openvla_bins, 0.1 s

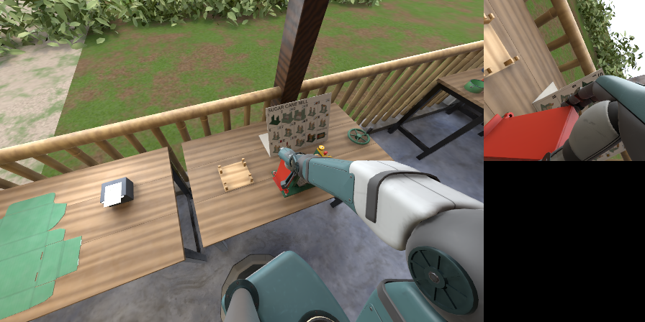R 197 15 710, 31 38 87, -40 -78 48, 79, tips 15 1 126, 21 94 127, 5 95 126. Base. Head 60 57. Camera 1628, 0 -54 -84

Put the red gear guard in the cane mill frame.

128 127 137 128 128 128 168 128 128 128 128 128 128 128 128 128 128 128 128 128 128
